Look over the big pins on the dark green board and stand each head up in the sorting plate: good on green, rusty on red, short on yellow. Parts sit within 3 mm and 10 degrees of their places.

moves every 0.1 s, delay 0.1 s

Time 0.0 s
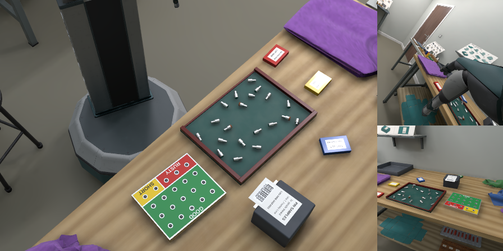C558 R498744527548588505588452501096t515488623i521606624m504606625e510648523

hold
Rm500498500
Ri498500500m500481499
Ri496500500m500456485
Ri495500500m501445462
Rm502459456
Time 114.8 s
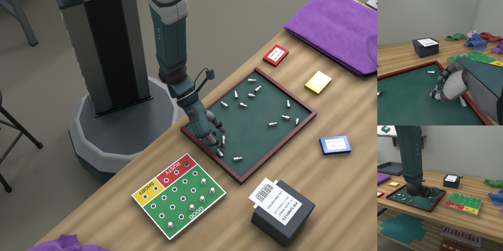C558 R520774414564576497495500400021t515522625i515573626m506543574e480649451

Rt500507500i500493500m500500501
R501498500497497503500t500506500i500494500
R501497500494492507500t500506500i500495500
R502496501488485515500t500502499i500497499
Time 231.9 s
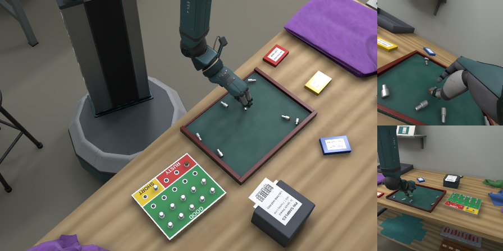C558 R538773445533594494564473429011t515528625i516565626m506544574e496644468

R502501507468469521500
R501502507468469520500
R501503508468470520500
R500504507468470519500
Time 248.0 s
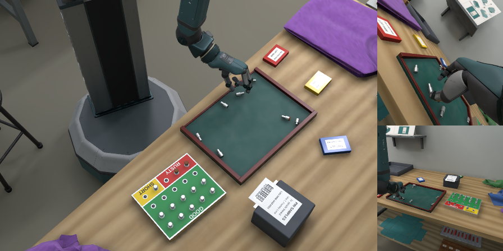C558 R535773457523592469590468470023t515521625i515573626m507544574e501645475

R501504506468471520500
R500504505471474517500
R500504504479481512500
R500506502488489507500
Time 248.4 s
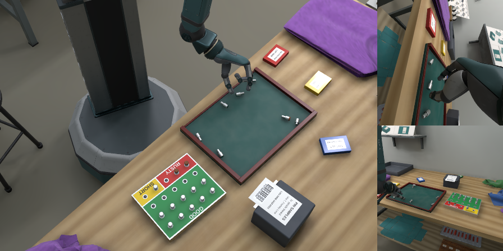C558 R535774458518576438598491518023t515521625i515573626m507544574e503646479

R500509500
R500510500
R500509500500500500500
R500506500
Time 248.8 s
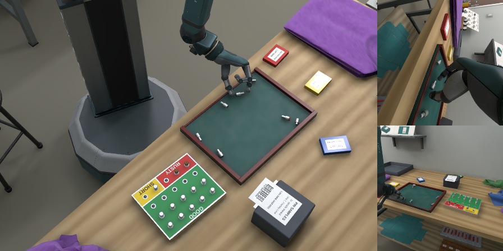C558 R536777458520571432596500528023t515521625i515573626m507544574e504649480

hold
hold
hold
Rt501507500i500495500
hold
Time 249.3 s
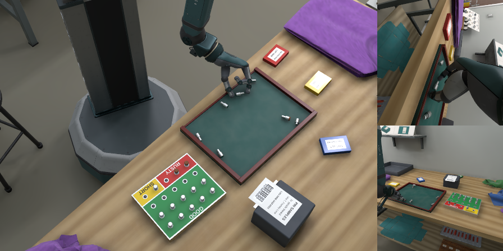C558 R536778458520570432596500528023t515521625i515573625m507544574e504650480

Rt501507500i500494500
Rt500506500i500494500
Rt500505500i500494500
Rt500502499i500498499
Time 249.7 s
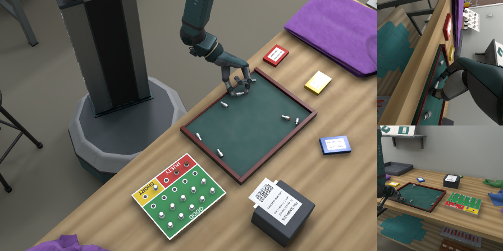C558 R535778458520571432596500528013t515528625i515567626m507544574e504650480

R500500500501501500500t501501499m500500499
R501499499508505502500
R502498497516511504500m500500498
R504497494525519504500
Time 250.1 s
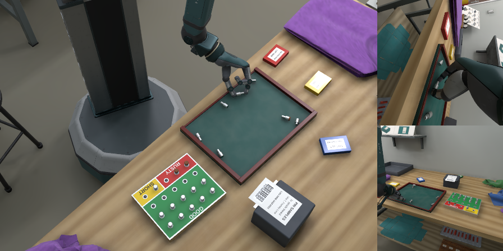C558 R536778458516575436597500524013t514527624i515567625m507544574e504649480

R504497493530526503500
R504497493531531500500
R503498493529533497500
R502499492527535494500
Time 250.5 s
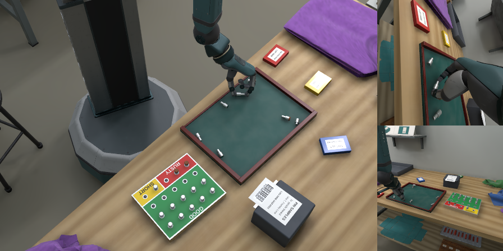C558 R536778457496595470599499486013t514527624i515567625m507544573e502640478

R501499493525536491500
R499500493523536488500
R498500494520536485500
R497500495519536482500
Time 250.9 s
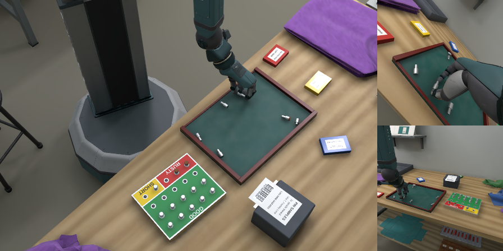C558 R537778455504600505580500440013t515527624i515567625m507544572e499638474

R495501496518535479500
R494503498516533475500i500499500
R493503499514530472500
R494503500510522476500
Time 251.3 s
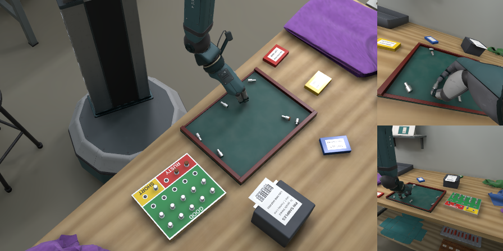C558 R536778455540590519543500410013t515527624i515567625m507544572e498643471

R495503500507515481500
R498502500503508489500
hold
hold
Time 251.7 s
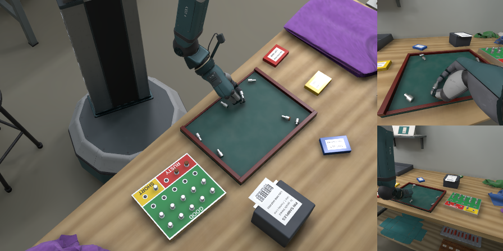C558 R536778455563576516525500403013t515527624i515567625m507544572e498652470

hold
Rt500501500i500499500
R500498500t499500500i500499500
R500492500t500498500i500502500
R500487499t500496500i500505500
R500490499t500495500i500505500
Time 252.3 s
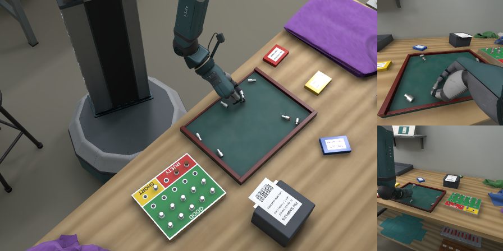C558 R536777455562576516525500403014t515527624i515568625m507544572e498651470

Rm500500501
Rt500497500
hold
R500500501499499500500t500506500i500495500m499500501
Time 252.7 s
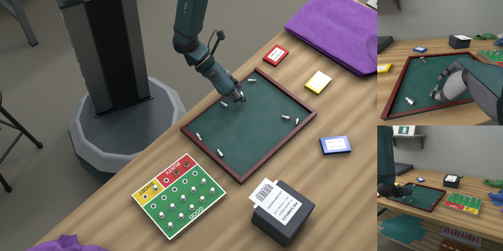C558 R536775455562576516525500403022t515522624i515572625m507544573e498648470

R500498501496496502500t500506500
R501497501491491506500i500495500m500500501
R502495501482483511500t500501500i500499500
R503496503474476516500t500501500i500498500m500500499
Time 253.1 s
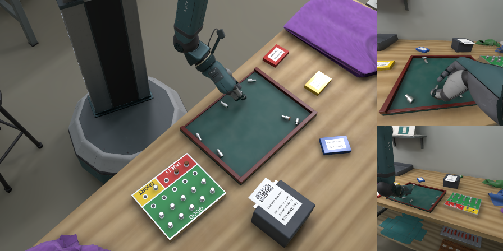C558 R536774455557581514534493406014t515527624i515568626m506543574e498648470

R504496504469470519500t500502500i500497500m500500501
R504497506467468520500t500501500i500498500m500500499
R503498507465467520500m500500501
R503500507465467520500t500501500i500498500m500500499
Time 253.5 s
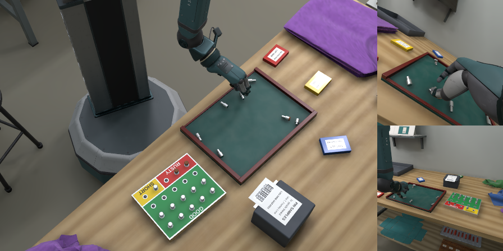C558 R536773456531595493572472437012t515528624i515566626m506543574e499644473

R502501507464467520500t500501500i500499500m500500501
R502502507464467519500i500498500m500500499
R500504507464467519500i500499500m500500501
R500505507465469518500
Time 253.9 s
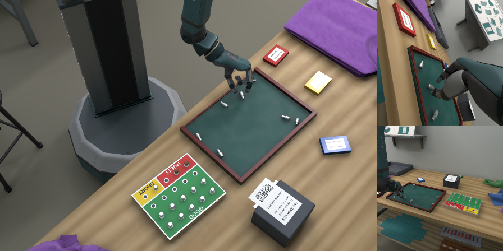C558 R536773457517588455597477492010t515529624i516564626m506543574e502643477

R499505505471475514500
R499505503480483510500
R499507502489491505500
R500508501
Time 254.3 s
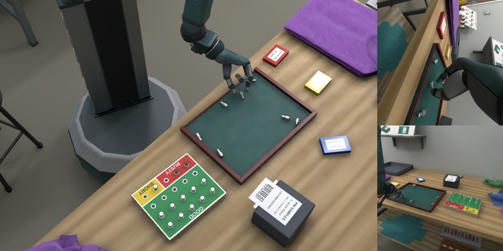C558 R536775458520570432596499528010t515529624i516564626m506543574e504647480

R500509500
R500507500
R500504500
hold
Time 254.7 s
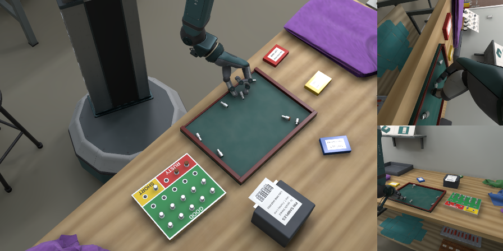C558 R536778458521569431596500529010t515529624i516564626m506543574e504650480

hold
hold
R498503501493497496500t500505500i500494500
R497505501487495492500
R498505501490496493500t500505500i501494500
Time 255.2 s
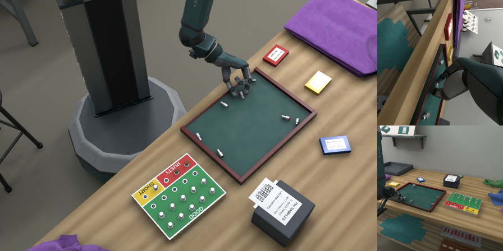C558 R536779458525564428595498531007t515531624i515561626m506543575e504653480

Rt501505500i501494500
Rt501505500i501494500
Rt501502499i500497499
Rt502506498i501493497m500500498
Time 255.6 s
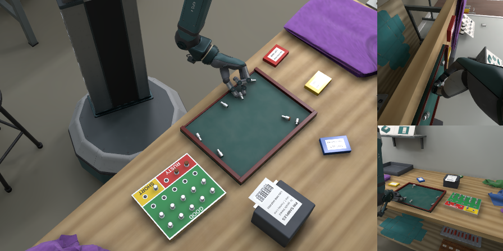C558 R536779458529558424594496533002t514534625i516557627m506543575e504658480

Rt502510497i502490496m500500497
R499501500t502511497i502488496m500500497
R499498500t502511497i502488496m500500497
R500493500m500500497
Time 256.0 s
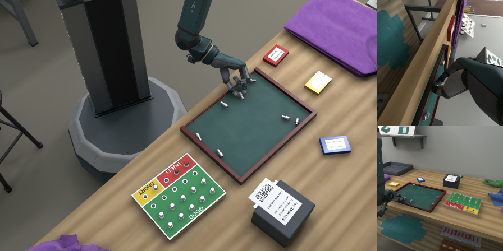C558 R536779458529558424594496533000t514535624i516557626m506543572e504658481

R501487499502501500500t502509497i502490496m500500497
R501483499505503498500t501506498i501493498m500500497
R503481496515509495500i501495498m500500497
R505481494524515491500
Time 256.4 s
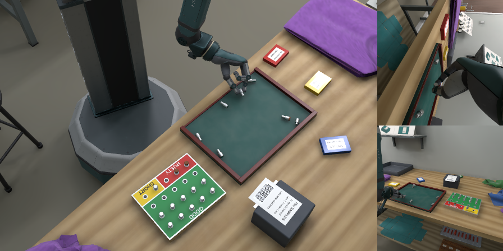C558 R536774458528562427595493530001t515534624i516556626m507544568e504653480

R507481491530520489500
R506484491532522488500t501506499
R506486490532524487500
R504489489532525487500
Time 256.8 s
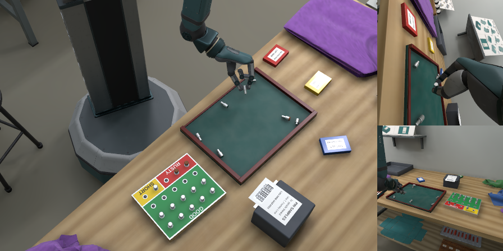C558 R539768455522584451596472495001t515534624i516557626m507544566e502642478

R503490488532525486500
R502491488531526486500t500506498i501494498
R500493488530526486500
R498495485529527486500
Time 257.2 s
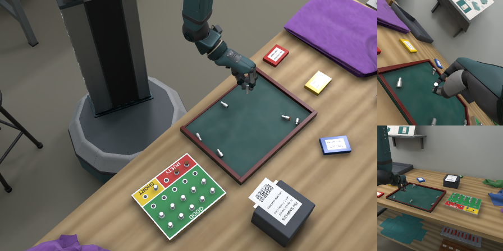C558 R540764452528595483579467449001t515534625i516557625m507544566e499636474

R494497477528528486500
R489499468526529487500
R481500455523531487500t501508498i501493498
R475501445519531488500t501509498i501492498m500501499
